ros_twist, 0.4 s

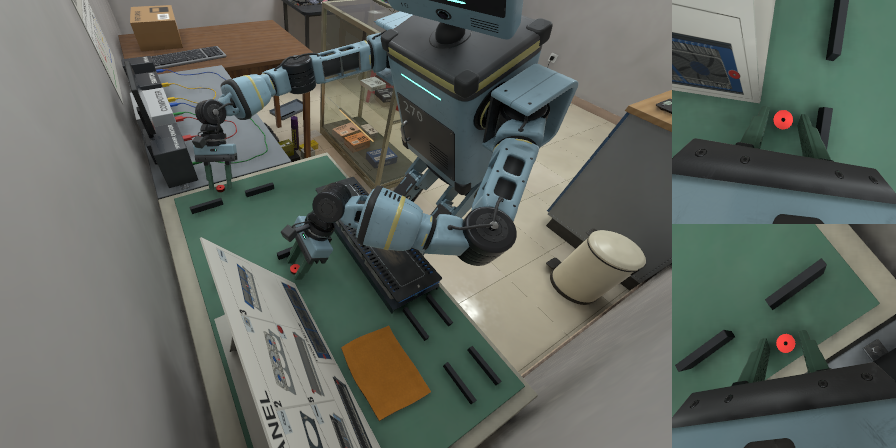R 724 -163 879, 19 47 -86, 92 -39 -1, 42. L 641 211 876, 45 -1 -89, -6 -100 -1, 41. Base. Camera 788 614 1515, -36 -56 -75, -87 48 5

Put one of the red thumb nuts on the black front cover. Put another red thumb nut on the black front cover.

right_twist: {linear: {x: 0.000, y: 0.000, z: -0.009}, angular: {x: 0.00, y: 0.00, z: 0.00}}
right_gripper: {position: 0.042}
left_twist: {linear: {x: 0.000, y: 0.000, z: -0.002}, angular: {x: 0.00, y: 0.00, z: 0.00}}
left_gripper: {position: 0.041}
cmd_vel: {linear: {x: 0.000, y: 0.000}, angular: {z: 0.000}}
